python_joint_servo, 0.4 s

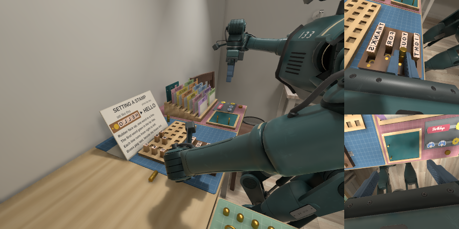R joints 94 39 -77 126 102 -101 88, 331 -119 231, 0 0 -100, 0 -100 0, 110. L joints 81 74 -119 94 -21 60 -119, 361 269 44, -7 -87 -49, -100 9 -1, 14. Torso joints 380. Base. Camera 280 717 387, 35 -84 -40, -92 -38 -1
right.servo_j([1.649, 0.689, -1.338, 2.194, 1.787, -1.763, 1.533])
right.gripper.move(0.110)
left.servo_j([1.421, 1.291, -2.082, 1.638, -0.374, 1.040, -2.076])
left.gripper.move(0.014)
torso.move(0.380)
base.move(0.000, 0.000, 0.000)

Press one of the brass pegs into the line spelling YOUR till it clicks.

left.servo_j([1.427, 1.296, -2.083, 1.642, -0.386, 1.039, -2.065])
left.gripper.move(0.000)
